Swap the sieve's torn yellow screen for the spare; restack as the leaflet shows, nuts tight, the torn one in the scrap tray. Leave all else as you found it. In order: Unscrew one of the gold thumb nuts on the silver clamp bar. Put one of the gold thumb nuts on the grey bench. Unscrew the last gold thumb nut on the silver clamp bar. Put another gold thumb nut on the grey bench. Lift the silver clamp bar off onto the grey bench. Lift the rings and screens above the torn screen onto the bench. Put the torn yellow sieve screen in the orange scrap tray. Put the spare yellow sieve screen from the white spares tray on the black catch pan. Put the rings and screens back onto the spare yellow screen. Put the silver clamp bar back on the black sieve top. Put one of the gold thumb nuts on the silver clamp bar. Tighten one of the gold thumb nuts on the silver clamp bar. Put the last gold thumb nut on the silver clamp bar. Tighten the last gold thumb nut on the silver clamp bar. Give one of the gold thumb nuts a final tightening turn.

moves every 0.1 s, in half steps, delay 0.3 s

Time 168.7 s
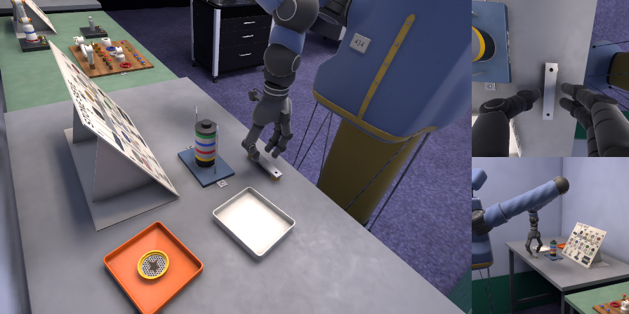C541 R533618397500600500582500557035t500470676i515528678m485528678e474481473

R500526500
R500528500
R502522500
hold
R504502501
hold
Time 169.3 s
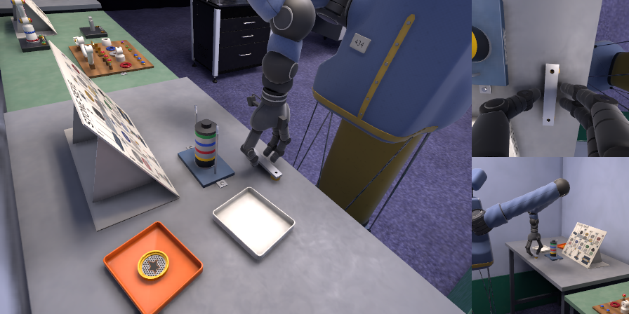C541 R532622397500600500582500557035t500470676i515528678m485528678e473485472

Rt500504500i500495500m500495500
hold
Rt500504500i500494500m500495500
Rt500504500i500494500m500495500
Rt500504500i500495500m500495500
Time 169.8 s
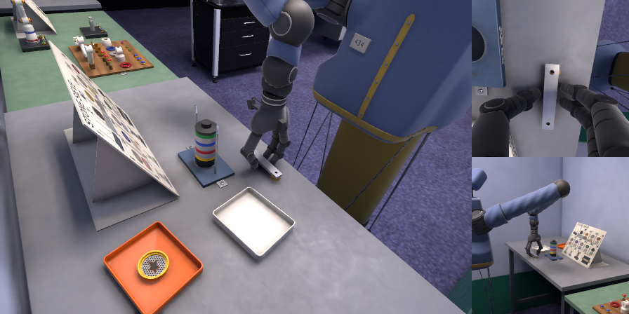C541 R533624397500600500582500557034t500471676i515527678m485528678e472486471

Rt500504500i500494500m500495500
Rt500499500i500499499m500495500
Rt500504499i500496499m500497499
Rt500514495i500489496m500490496
Rt500524490i500483493m500485493
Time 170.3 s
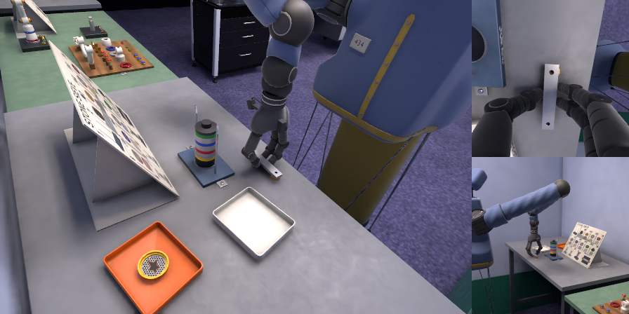C541 R533624397500600500582500557021t500476677i515520679m485520678e472486471

Rt500525489i500481492m500482493
Ri500480492m500482493
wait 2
R502482498
R500464498
R496444499e510460526
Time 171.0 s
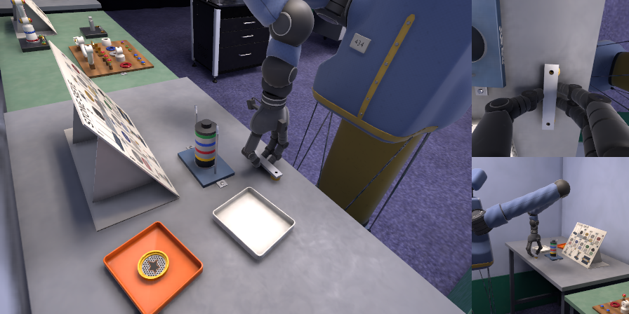C541 R533624397500600500582500557018t500478676i515519678m485519678e472486471

R490428501
R478420499
R466422499
R456426498
R452432497e507466548
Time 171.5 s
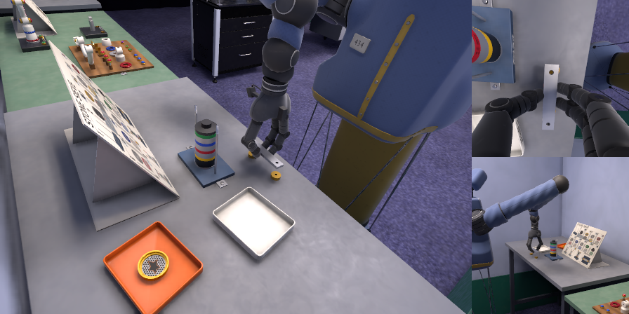C541 R531613397500600500582500557018t500478676i515519678m485519678e474478477

R446438498e507468548
R439442499e506476545
R435446501e502482543
R433450500e502484539
R433458500e501490533
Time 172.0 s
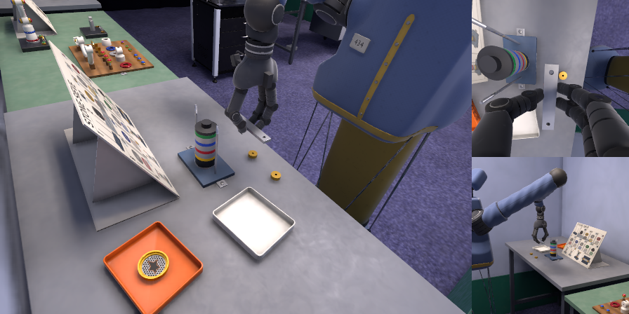C541 R518594397500600500582500557018t500478676i515519678m485519678e477468491

R440466497500498502500e503494525
R458484498e498500514
R476502501e495506503
hold
R500500500
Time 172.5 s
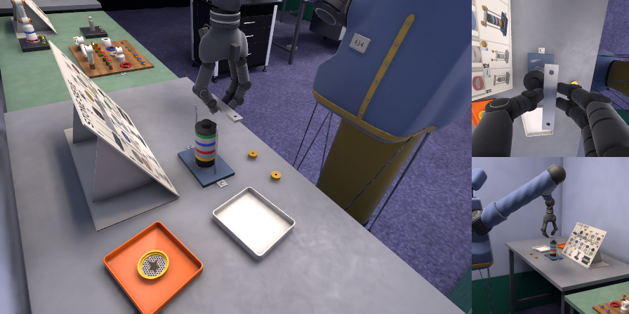C541 R500582398500600500582500558018t500478676i515519678m485519678e478464501

hold
hold
hold
R493498493500502500500
R484500488
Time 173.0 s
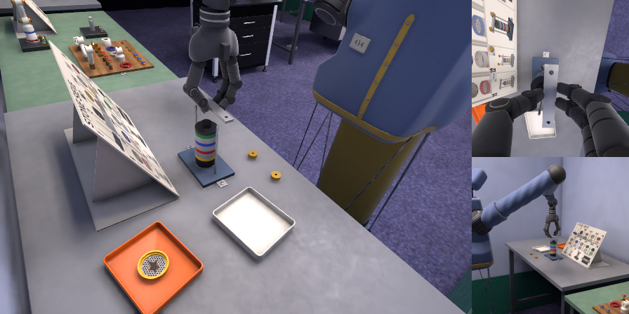C541 R496583398500600500582500558018t500478676i515518678m485519678e477464502

R482504487500502500500
R485508492
R493508495
R500508498
R504510501
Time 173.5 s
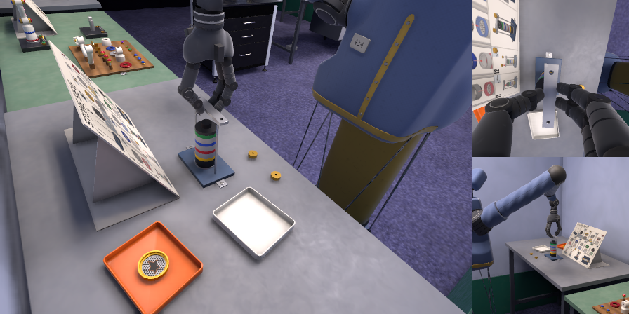C541 R493583396500600500582500557018t500478676i515518678m485519678e477465500

R504510501
hold
R502500500
hold
hold
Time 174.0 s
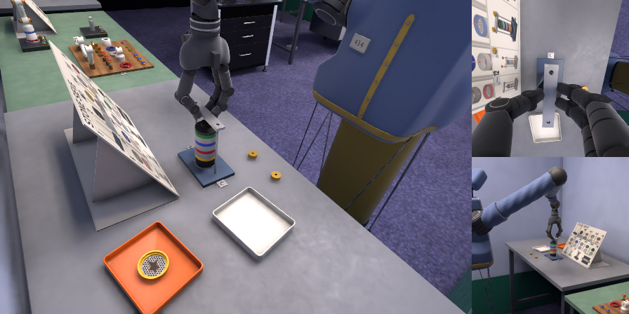C541 R491587396500600500582500557018t500478676i515518678m485519678e476467499

R504506499
R504514499
R502518500
R502516500
R502508500
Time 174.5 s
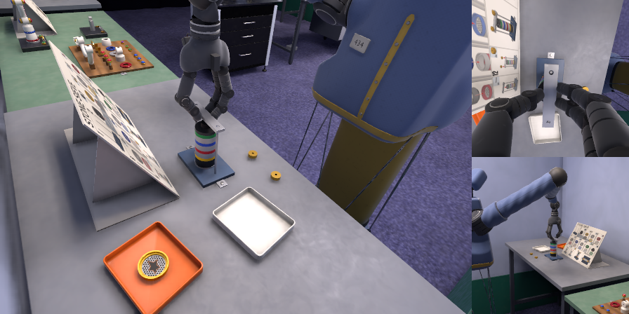C541 R492588396500600500582500557018t500478676i515518678m485519678e475468499

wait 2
R502500498t500518493i500485495m500486495
Rt500506498i500495499m500495499
Rt500499500i500501500m500501500
Rt500498500i500502500m500502500
Rt500497500i500503500m500503500
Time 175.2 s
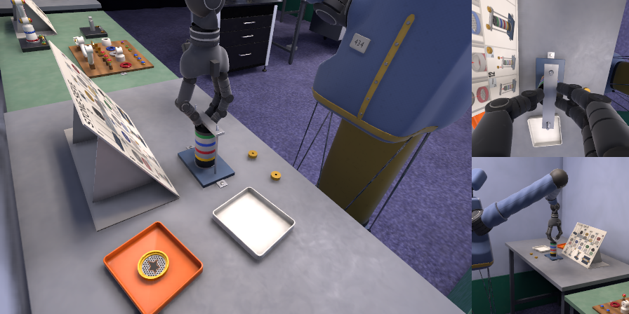C541 R491591396500600500582500557018t500478676i515518678m485519677e474470499

Rt500496500i500504500m500504500
Rt500494500i500507500m500507500
Rt500497500
R504492501m500504500
R504482501e506490501
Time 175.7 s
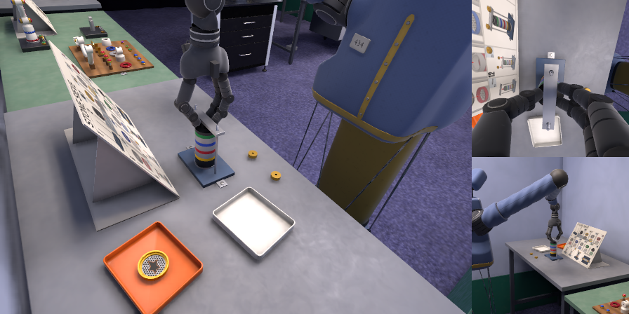C541 R491591396500600500582500557025t500474676i515522678m485522678e474470499

R502468498i500499499
R507452497500498500500i500499499m500499500
R510444497500492500500
R521446497500480500500
R533454493502464500500e523468493
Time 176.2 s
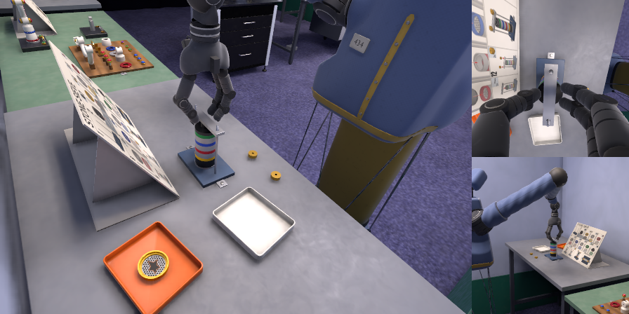C541 R491588396500600500582500557034t500471676i515527678m485528678e475467499

R548474489502450500500e523472483
R559492486500438500500e517480478
R565512487500428500500e512488471
R568524488500422500500e511494465
R571534486500422498500e510500459
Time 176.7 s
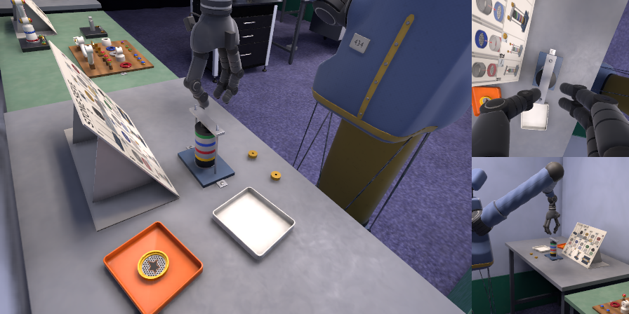C541 R498576394500600500565500576033t500471676i515527677m485527678e481459499

R571540486498422498500e508504457
R569544486498424500500
R568548488498424500500
R566554487500426498500
R565558487500428498500e509518441
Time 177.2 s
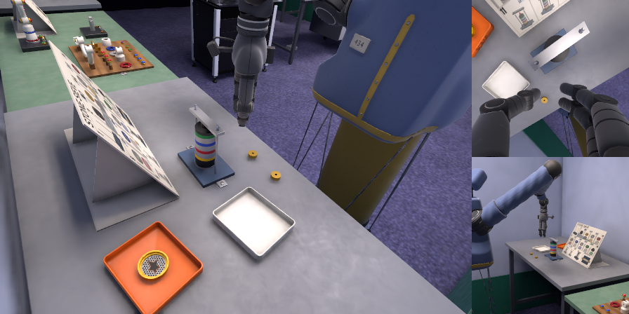C541 R516584390500600500497500600033t500471676i515527677m485527678e485456487

R563564487498430498500e511520437
R560570489498434500500
R550578491498446500500
R537582493500460500500
R521568497500476500500
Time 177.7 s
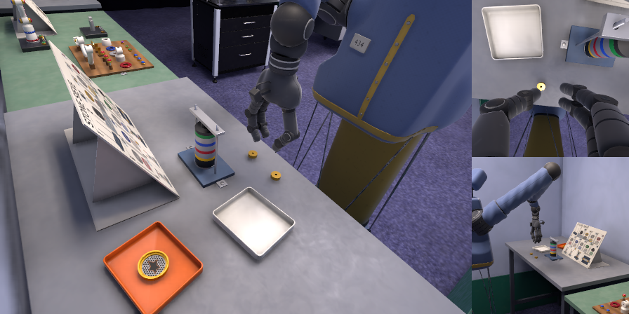C541 R534600386500600501433499574033t500471676i515527677m485527678e488459470

R510546499498490500500e493530479
R504522501
hold
hold
hold
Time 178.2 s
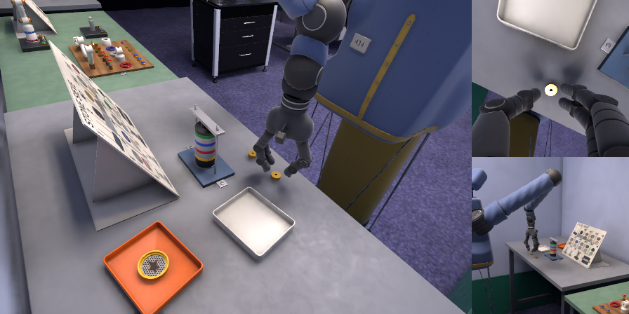C541 R542619384500600501412499548033t500471676i515527677m485527678e488470455

hold
R502510500
R502522500
R502524498
R504516499
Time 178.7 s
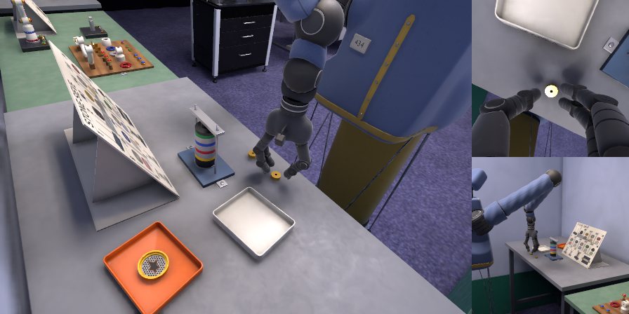C541 R542620384500600500412500548033t500471676i515527677m485527678e488470455

R504508501
hold
hold
Rt500503500i500497500m500497500
Rt500504500m500496500
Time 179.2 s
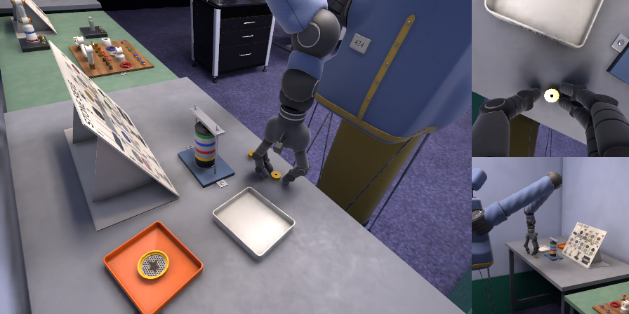C541 R542625384500600500412500548033t500471676i515527677m485527678e487474453

Ri500497500
Rt500504501i500497501m500496501
Rt500504501i500497501m500496501
Rt500504500i500496500m500496500
Rt500506500i500495500m500494500
Rt500501500i500495500m500499500
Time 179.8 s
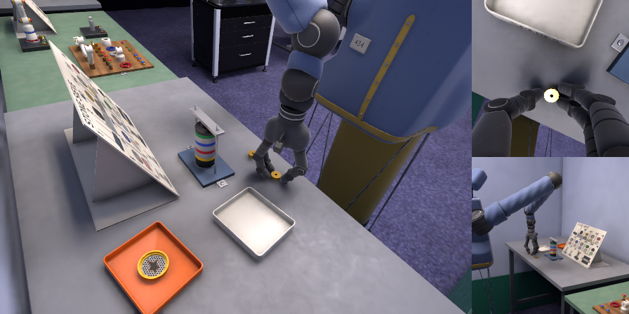C541 R542625384500600500412500548025t500476677i515523678m485522678e487474453

Ri500495500
Rt500503499i500499500m500497499
Rt500509497i500497498m500493497
Rt500514495i500493497m500489496
hold
